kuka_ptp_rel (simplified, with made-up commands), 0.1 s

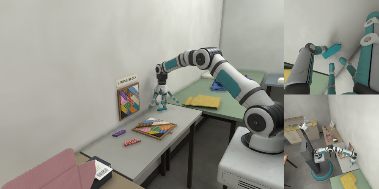R joints 26 51 60 0 68 4, 685 -300 42, 1 0 -100, 87 -49 0, 48, tips 0 -32 147, 112 -37 129, 18 26 147, -19 26 147, -109 -35 133. Torso joints 412. Base. Camera 48 778 542, 57 -76 -32, -81 -59 -4

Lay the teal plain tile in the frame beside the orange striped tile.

PTP_REL {A1 0.00, A2 0.25, A3 0.15, A4 0.00, A5 -0.40, A6 0.00}
GRIP(40.3)
SET_thumb({thumb_x 0.0, thumb_y 0.0, thumb_z -1.0})
SET_index({index_x -1.7, index_y 0.8, index_z 0.8})
SET_middle({middle_x 0.0, middle_y 0.0, middle_z -1.0})
SET_ring({ring_x 0.0, ring_y 0.0, ring_z -1.0})
